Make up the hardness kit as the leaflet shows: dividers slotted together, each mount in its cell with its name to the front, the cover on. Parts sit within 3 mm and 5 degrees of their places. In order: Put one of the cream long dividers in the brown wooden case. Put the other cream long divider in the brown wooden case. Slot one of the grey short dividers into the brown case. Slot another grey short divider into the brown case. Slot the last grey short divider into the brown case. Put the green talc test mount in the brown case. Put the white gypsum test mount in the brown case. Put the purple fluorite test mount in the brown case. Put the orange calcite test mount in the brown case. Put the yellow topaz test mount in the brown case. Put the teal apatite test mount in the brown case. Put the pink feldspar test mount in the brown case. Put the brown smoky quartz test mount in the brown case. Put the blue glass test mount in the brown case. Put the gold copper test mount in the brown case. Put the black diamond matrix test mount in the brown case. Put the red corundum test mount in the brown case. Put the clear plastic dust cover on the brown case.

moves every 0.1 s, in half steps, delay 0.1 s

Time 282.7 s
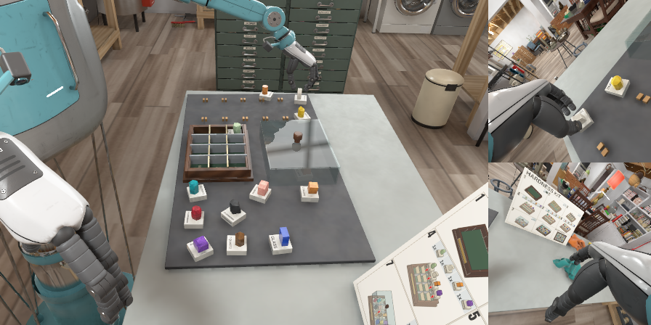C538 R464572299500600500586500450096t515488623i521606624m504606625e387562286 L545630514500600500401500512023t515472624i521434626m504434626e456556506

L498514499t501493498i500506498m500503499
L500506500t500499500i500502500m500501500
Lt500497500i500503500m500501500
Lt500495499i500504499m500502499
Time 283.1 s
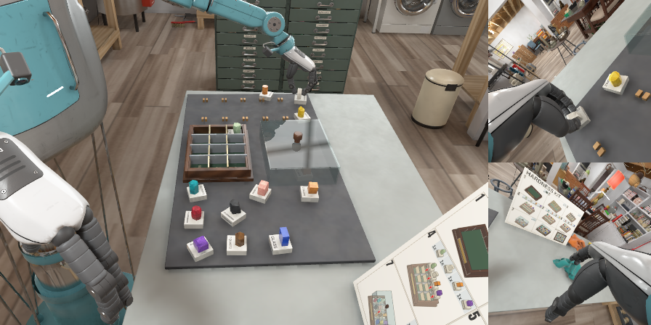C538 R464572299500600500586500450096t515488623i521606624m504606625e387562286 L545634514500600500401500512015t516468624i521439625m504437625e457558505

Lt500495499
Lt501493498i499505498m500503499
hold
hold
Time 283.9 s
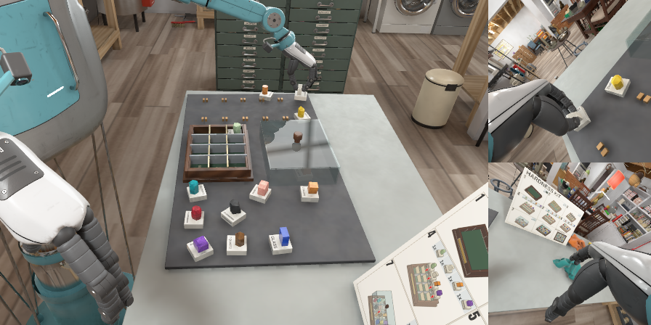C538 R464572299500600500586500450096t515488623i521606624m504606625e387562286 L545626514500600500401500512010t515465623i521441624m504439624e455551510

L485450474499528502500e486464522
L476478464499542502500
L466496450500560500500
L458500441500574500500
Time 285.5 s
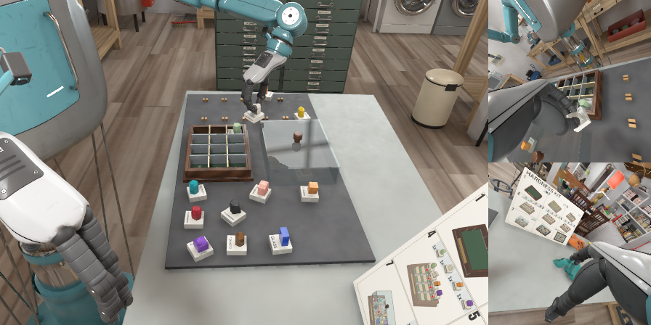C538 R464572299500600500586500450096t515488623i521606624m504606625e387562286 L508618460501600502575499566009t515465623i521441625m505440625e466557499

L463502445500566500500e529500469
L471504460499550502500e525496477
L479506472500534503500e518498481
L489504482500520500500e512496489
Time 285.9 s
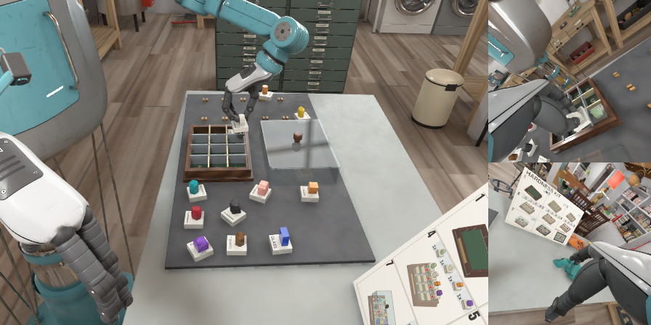C538 R464572299500600500586500450096t515488623i521606624m504606625e387563286 L499618447501600502598499519009t515465623i521441625m505440625e472558491

L494502492500510500500
hold
hold
hold
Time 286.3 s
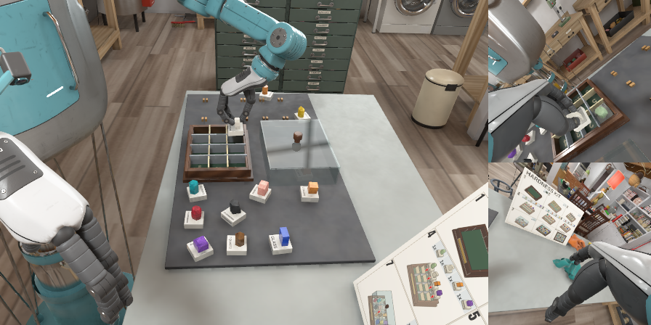C538 R464572299500600500586500450096t515488623i521606624m504606625e387562286 L498619446501600502599499512009t515465623i521441625m505440625e473558490

hold
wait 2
L503506503495498503500
L503512503490498505500
L503516503492498503500
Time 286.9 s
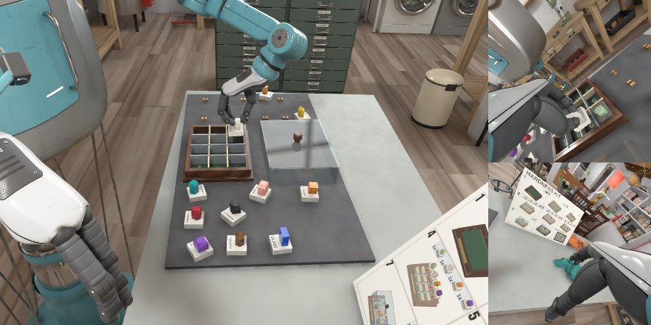C538 R464572299500600500586500450096t515488623i521606624m504606625e387562286 L498620446499600498599501513009t515465623i521441625m505440625e473558490

L500520503495500503500
L500520503
L500520500
L500520500t501494499i500505499
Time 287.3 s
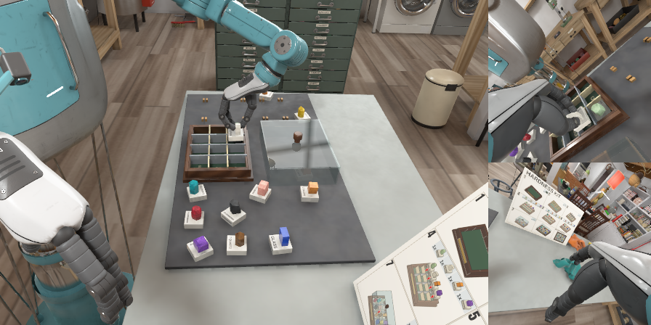C538 R464572299500600500586500450096t515488623i521606624m504606625e387562286 L499624446497600496599503513009t515465623i521441625m505440625e472560489

L500522500
L500524500
L500522500t501492498m499504499
L500518500
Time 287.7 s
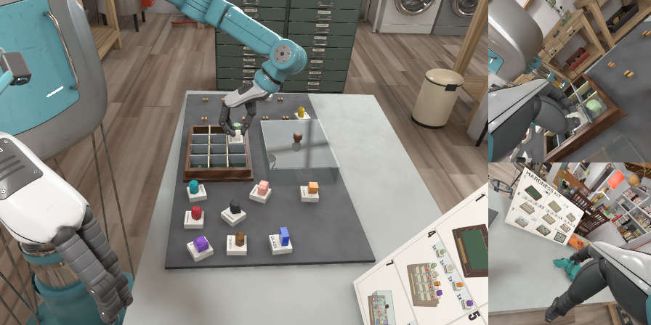C538 R464572299500600500586500450096t515488623i521606624m504606625e387562286 L498629446497600496599503513009t516465624i521442625m504441625e472562488

L500514500
L500510500i500506498
hold
L500502500
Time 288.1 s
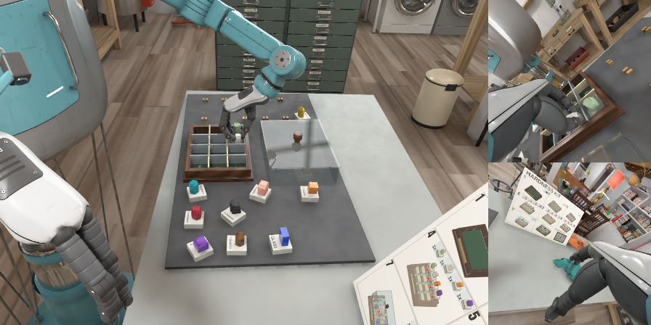C538 R464572299500600500586500450096t515488623i521606624m504606625e387562286 L498631446498600496599503513009t516465624i521442625m503441625e472563487

hold
L500502500
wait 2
Lt500496499i500503499m500502499
Lt500499500i500500501m500501500
Lt500501500i500499500m500499500
Lt500502500i500498500m500498500
Lt500502500i500498499m500497500
Lt500503500i500497500m500497500
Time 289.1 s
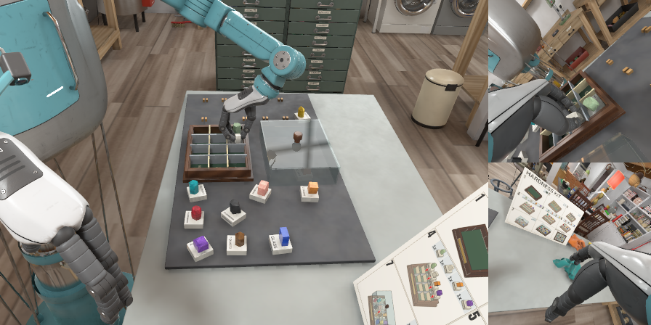C538 R464572299500600500586500450096t515488623i521606624m504606625e387563286 L498631446498600496599503513012t516467624i521440625m503440625e472563487

Lt500503500i500496500m500496500
Lt500503500
Li500497500m501498500
hold
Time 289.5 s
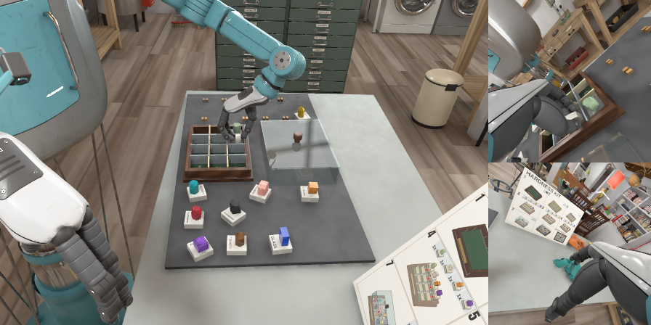C538 R464572299500600500586500450096t515488623i521606624m504606625e387562286 L498631446498600496599503513020t515470624i522436625m503436625e472563487

L500486500t500506500i500495500m501495500
L500462500
L500444494500494500500
L497438482500486500500
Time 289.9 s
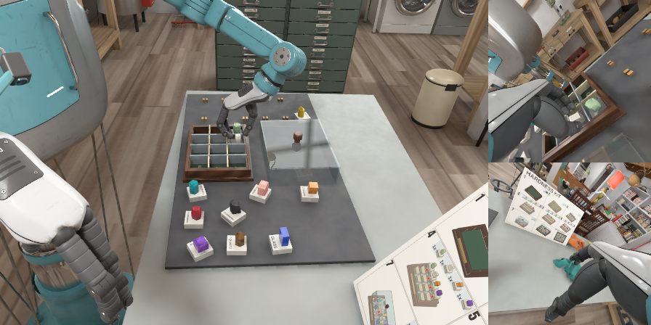C538 R464572299500600500586500450096t515488623i521606624m504606625e387562286 L498626446498600496599503513029t515475624i522431625m504431625e472560489

L492452459500472500500
L489476433502456501500
L482494404502436501500
L477500378500420500500
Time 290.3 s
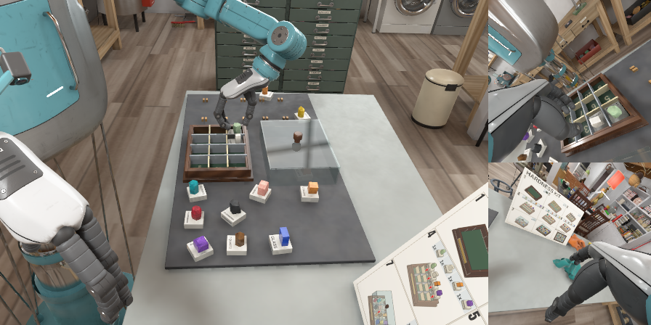C538 R464572299500600500586500450096t515488623i521606624m504606625e387562286 L497618438499600497595502532031t515476624i522431625m504431625e472560490

L473502365500408500500
L473500356500402500500
L473500353502402501500
L473500353500402500500
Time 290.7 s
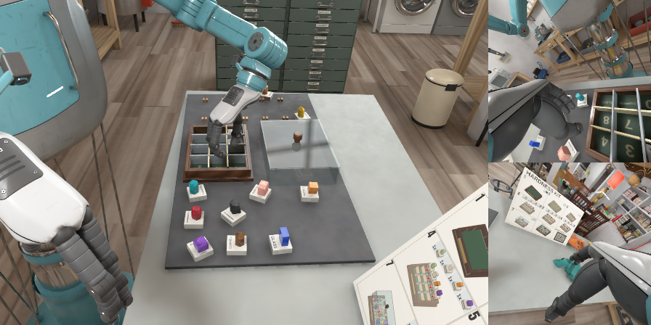C538 R464572299500600500586500450096t515488623i521606624m504606625e387562286 L492618411501600498557501582031t515476624i522431625m504430625e468567487

L474502355500402500500
L474506355500404500500
L478514366498412499500
L481528387497424497500
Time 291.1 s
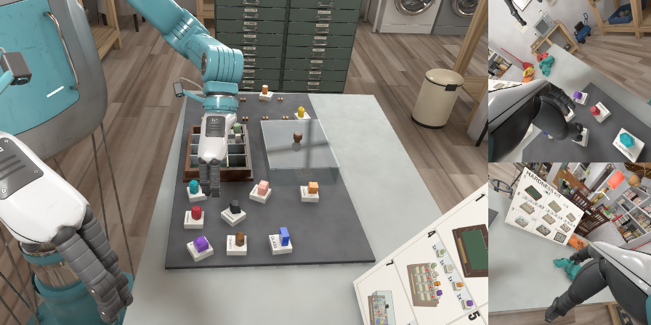C538 R464572299500600500586500450096t515488623i521606624m504606625e387562286 L486619377499600501483499599031t515476624i522431625m504430625e461584465

L485538416498442499500
L489538446501462498500
L493528471501480498500
L498516490500492497500
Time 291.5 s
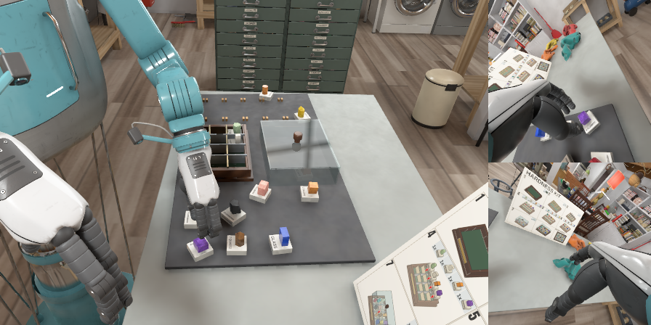C538 R464572299500600500586500450096t515488623i521606624m504606625e387562286 L484626361499600500448499586031t515476624i522431625m504430625e452591450

hold
hold
L500500500
hold
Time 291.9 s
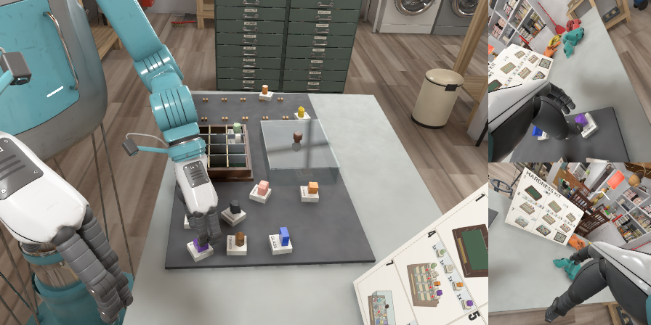C538 R464572299500600500586500450096t515488623i521606624m504606625e387562286 L484627360500600500447500585031t515476624i522431625m504430625e452591450

hold
L500510500
L500520500
L500528500
L500528500t500498500i500502500m500502500
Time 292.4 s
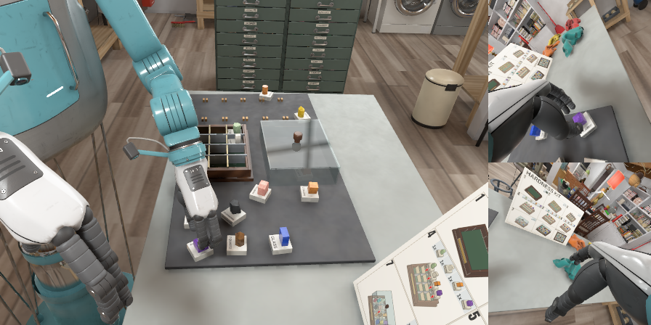C538 R464572299500600500586500450096t515488623i521606624m504606625e387562286 L484631360500600500447500585031t515476624i522431625m504430625e451591450

L500524500m499500500
L500516500t500493499i499504499m500501500
L500508500t500501500i499500500m500499500
Lt500497500i500502500m500501500
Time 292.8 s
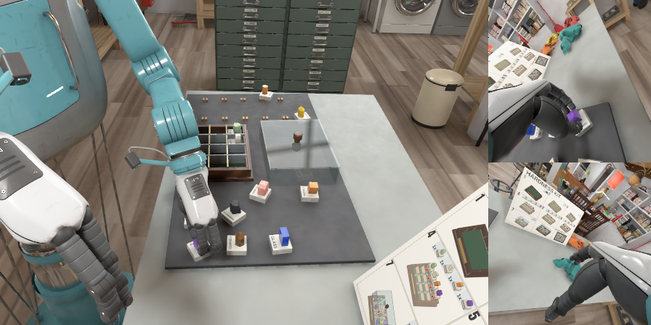C538 R464572299500600500586500450096t515488623i521606624m504606625e387562286 L484634360500600500447500585025t515472624i521434625m504431625e450592450

Lt500501501i500500501
Lt500498500i500501500
Lt500494499i500504499m500503500
Lt500496500i500505500m500504500
Lt500497500m500504500
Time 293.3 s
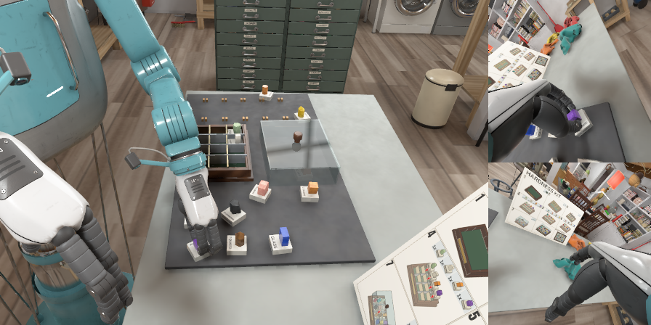C538 R464572299500600500586500450096t515488623i521606624m504606625e387562286 L484634360500600500447500585021t515470624i521436625m504433625e450592450

Lt500503500i500498500m500505500
Lm500505500
Lt500497499i500504499m500499500
Lt500492499i500507499m500500499
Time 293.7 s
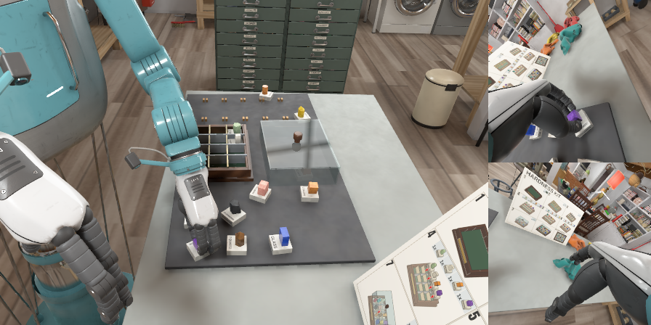C538 R464572299500600500586500450096t515488623i521606624m504606625e387562286 L484634360500600500447500585021t515472624i521435625m504438625e450592450

Lt501488498i500509499m500501499
Li500508498
Lt501490497
Lm500503499
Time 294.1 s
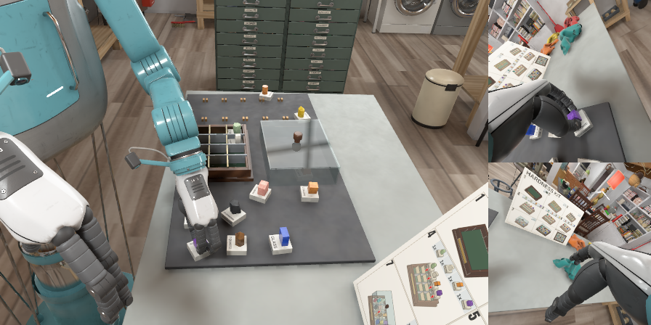C538 R464572299500600500586500450096t515488623i521606624m504606625e387562286 L484634360500600500447500585017t515470624i521438626m504437625e450592450

hold
hold
L500474500
L500446503500498500500
L505430515500490500500
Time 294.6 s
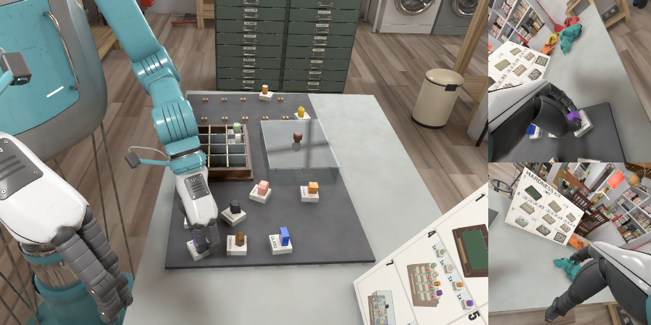C538 R464572299500600500586500450096t515488623i521606624m504606625e387562286 L484631360500600500447500585017t515470624i522438625m504437625e451591450

L510432535502482501500
L520456569502466501500
L529484601500450500500
L534500624500438500500
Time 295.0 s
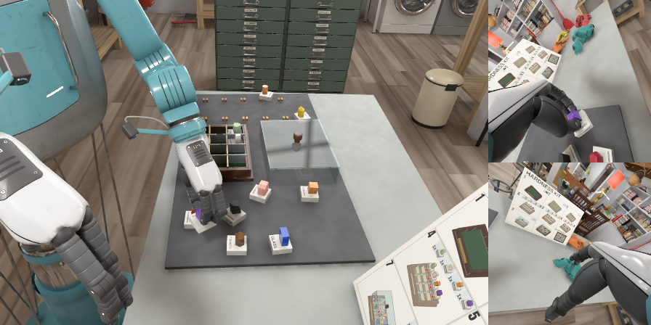C538 R464572299500600500586500450096t515488623i521606624m504606625e387563286 L487620371500600500432500573017t515470624i522438625m504437625e449592458

L538502635502430501500
L540502642502428501500
L538500640500428500500
L536500633500432500500
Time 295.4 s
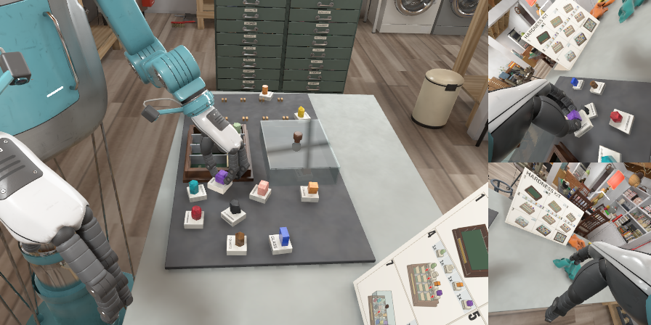C538 R464572299500600500586500450096t515488623i521606624m504606625e387563286 L494620399499600499405499532017t515470624i522438625m504437625e438592471

L534502618502440501500
L524502586503456500500
L514502554503472500500
L508502525503486500500
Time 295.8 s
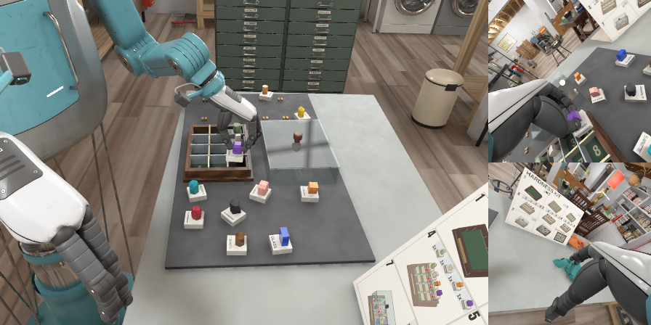C538 R464572299500600500586500450096t515488623i521606624m504606625e387563286 L500620420499600499400499495017t515470624i522438625m504437625e433591476

Lt502490497i499508497
L502500501
hold
hold
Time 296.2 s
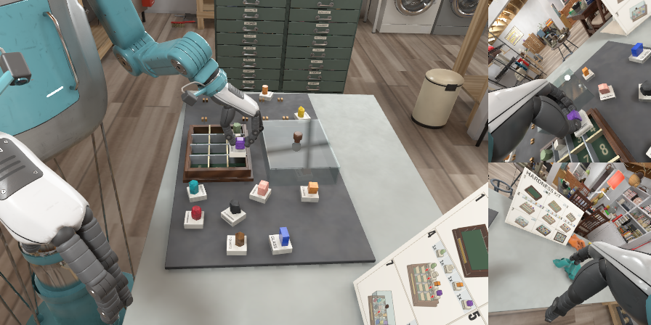C538 R464572299500600500586500450096t515488623i521606624m504606625e387562286 L501620422499600499400499491017t515470624i521438625m504437625e433591476

hold
hold
L500506500
L498510499
L497516500
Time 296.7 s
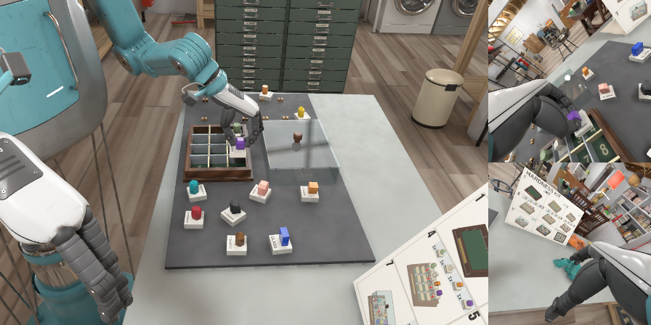C538 R464572299500600500586500450096t515488623i521606624m504606625e387562286 L501621422499600500400499491017t515470624i521438625m504437625e432591476

L500520500
L500520500
L500518500
L500520500
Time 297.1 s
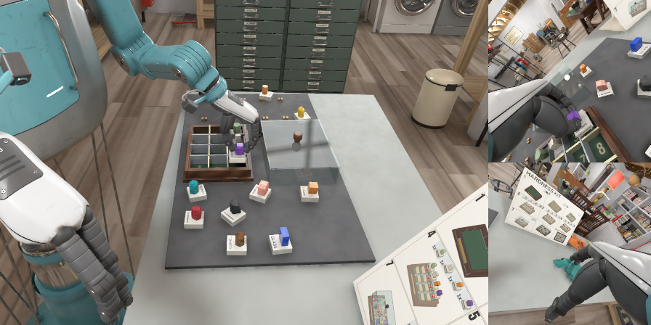C538 R464572299500600500586500450096t515488623i521606624m504606625e387562286 L501624422499600500400499491017t515470624i521438625m504437625e431592476

L500522500
L500522500
L500522500
L500518500
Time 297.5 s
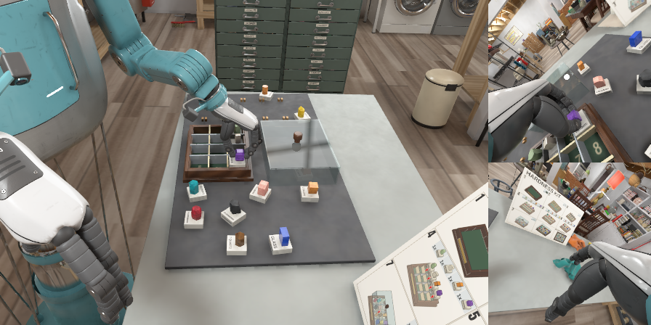C538 R464572299500600500586500450096t515488623i521606624m504606625e387562286 L501629422499600500400499491017t515470624i521438625m504437625e430592476

L499514502
L500508500
L500504500
hold
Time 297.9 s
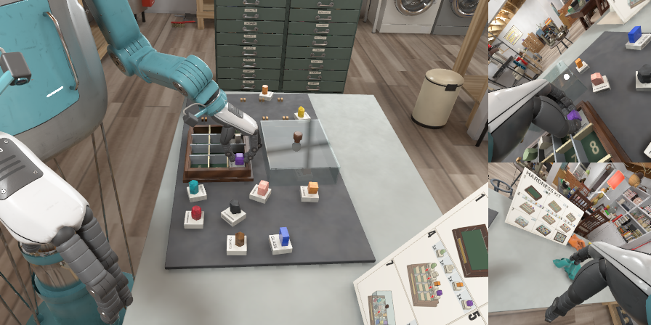C538 R464572299500600500586500450096t515488623i521606624m504606625e387562286 L501632422499600500400499491017t515470624i521438625m504437625e429592476

hold
L500500500
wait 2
Lt501495499i500504499m500501500
Lt501500500i500501500m500501500
Lt500501500i500499500m500499500
Lt500501500i500498500m500498500
Lt500502500i500497500m500497500
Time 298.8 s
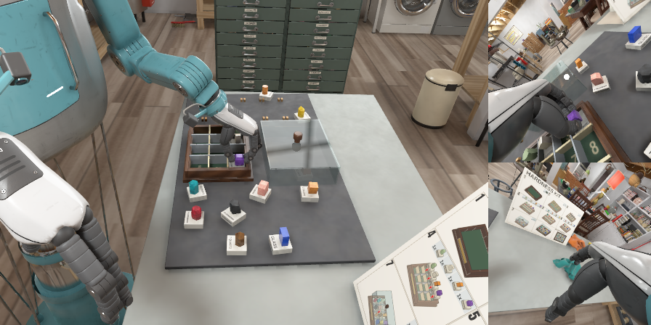C538 R464572299500600500586500450096t515488623i521606624m504606625e387562286 L501632422499600500400499491020t515472624i521437625m504436625e429592476

Lt500502500i500497500m500497500
Lt500503500i500497500m500496500
Li500497500
Li500497500
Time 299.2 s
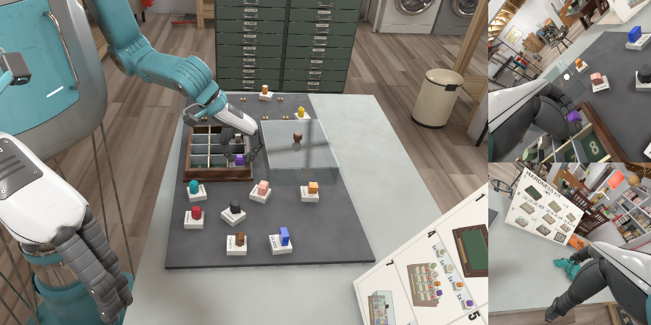C538 R464572299500600500586500450096t515488623i521606624m504606625e387562286 L501632422499600500400499491026t515474624i521434625m504433625e429592476

Lt500501500m500499500
L500488500i500499500
L500466500
L503448500
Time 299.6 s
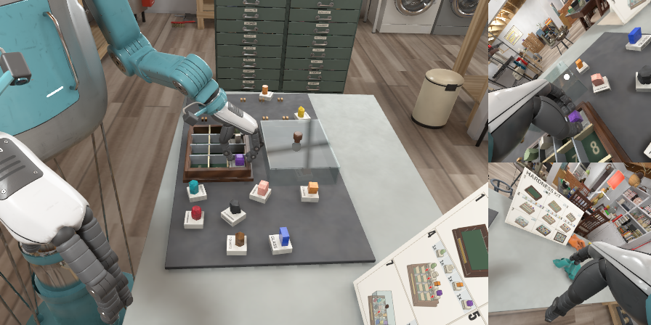C538 R464572299500600500586500450096t515488623i521606624m504606625e387562286 L501630422499600500400499491029t515475624i521431625m504431625e429592476

L507444498502500501500
L527456486502502501500
L561478468500506500500e563498467
L591496452500508500500e578494451
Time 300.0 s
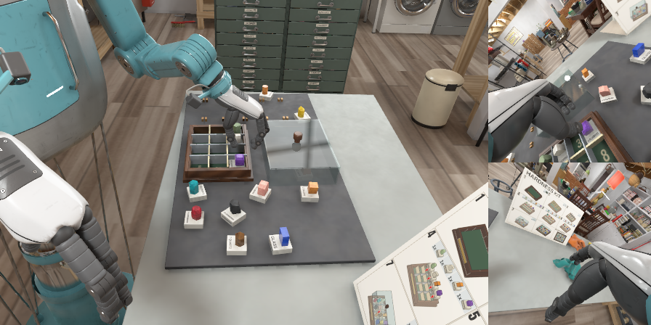C538 R464572299500600500586500450096t515488623i521606624m504606625e387562286 L507620419499600500400499493029t515475624i521431625m504431625e438592472

L612504443500508500500e587490438
L618514438498508499500e587484429
L618526438498508499500
L602532448500508497500
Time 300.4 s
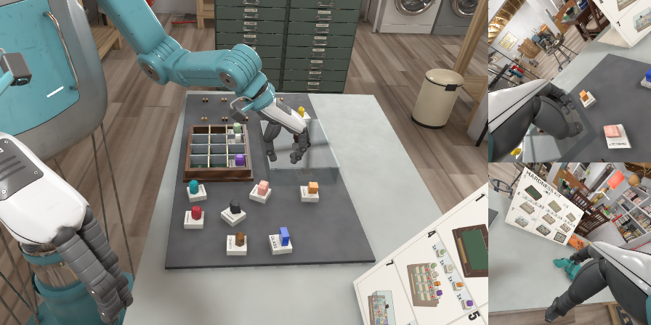C538 R464572299500600500586500450096t515488623i521606624m504606625e387563286 L531623407499600500400499499029t515475624i521431625m504431625e456588458

L574530463500506497500m500501500
L542522478
L516510490
hold
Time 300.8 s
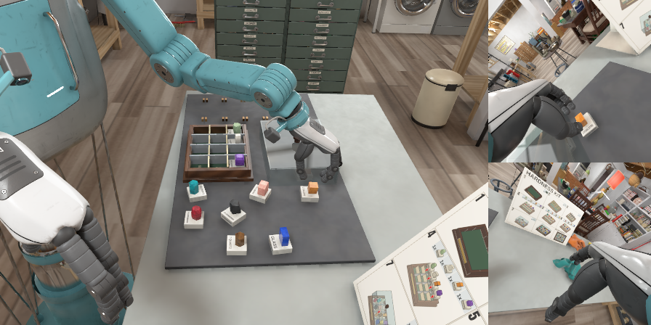C538 R464572299500600500586500450096t515488623i521606624m504606625e387563286 L542627402499600501400499501029t515475624i521431625m504432625e462585451

hold
hold
hold
L500510500
L500518500
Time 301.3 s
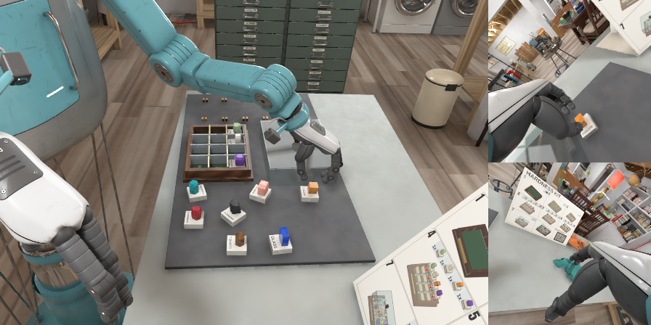C538 R464572299500600500586500450096t515488623i521606624m504606625e387563286 L542627402500600500400500501029t515475624i521431625m504432625e462585450

L498526499
L500526497t500498500i500503500m500503500
L500522500i500501500m500501500
L500514500498500499500t500494499i500504499m500502499
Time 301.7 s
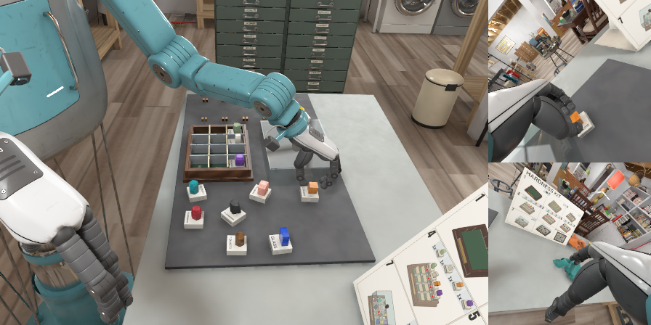C538 R464572299500600500586500450096t515488623i521606624m504606625e387563286 L542632401500600500400500501027t515474624i521433625m504433625e462586450

Lt500497500i500502500m500501500
Li500502500
Lt500501501
Lt500497500i500504500m500505500
